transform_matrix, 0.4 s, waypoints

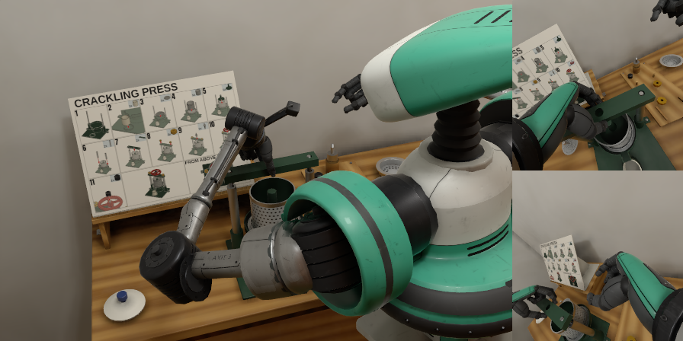R 529 -217 326, 16 89 -43, 98 -18 1, 24, tips 15 19 124, 15 74 126, 7 43 74, -10 40 66, -21 39 59. L 512 16 250, -7 -26 -96, -95 32 -1, 30, tips 15 -23 124, 23 -68 126, 7 -69 125, -10 -43 56, -22 -42 51. Base. Camera -428 589 977, 72 -41 -56, -54 -84 -7
right matrix: 0.071 0.984 0.164 0.529 0.426 -0.179 0.887 -0.217 0.902 0.007 -0.432 0.326; gripper: 0.024; thumb: 0.015 0.019 0.124; index: 0.015 0.074 0.126; middle: 0.007 0.043 0.074; ring: -0.010 0.040 0.066; little: -0.021 0.039 0.059
left matrix: -0.309 -0.948 -0.074 0.512 -0.913 0.318 -0.255 0.016 0.266 -0.011 -0.964 0.250; gripper: 0.030; thumb: 0.015 -0.023 0.124; index: 0.023 -0.068 0.126; middle: 0.007 -0.069 0.125; ring: -0.010 -0.043 0.056; little: -0.022 -0.042 0.051
base: 0.000 0.000 0.000

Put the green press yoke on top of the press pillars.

right matrix: 0.072 0.984 0.163 0.530 0.426 -0.179 0.887 -0.218 0.902 0.006 -0.432 0.326; thumb: 0.015 0.020 0.124; middle: 0.007 0.044 0.073; ring: -0.010 0.040 0.065; little: -0.022 0.040 0.058
left matrix: -0.317 -0.946 -0.073 0.512 -0.914 0.325 -0.242 0.018 0.252 -0.010 -0.968 0.248; gripper: 0.016; thumb: 0.018 -0.055 0.113; index: 0.021 -0.052 0.121; middle: 0.006 -0.054 0.120; little: -0.021 -0.041 0.052
